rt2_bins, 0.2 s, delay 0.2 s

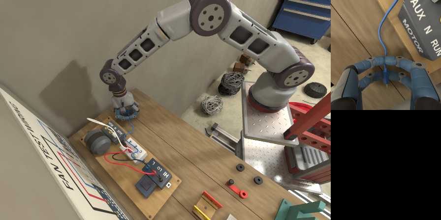R 923 228 18, -7 12 -99, 87 48 0, 0, tips 19 -7 132, 18 5 131, -18 12 129, -18 -12 129. Base. Camera 614 605 655, 18 -57 -80, -97 -24 -5

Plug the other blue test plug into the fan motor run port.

0 128 128 128 128 128 128 255 128 128 128 128 128 128 128 128 128 128 128 128 128 128 128
